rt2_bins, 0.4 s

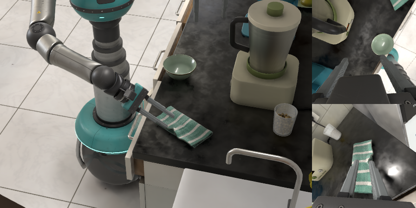R 600 84 53, 36 73 -58, 35 -68 -64, 25. L 363 288 236, 0 0 -100, 0 -100 0, 80. Camera 1689 -198 1130, -72 17 -67, 24 97 -2

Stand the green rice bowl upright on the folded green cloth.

0 66 134 148 98 160 120 95 128 128 128 128 128 128 0
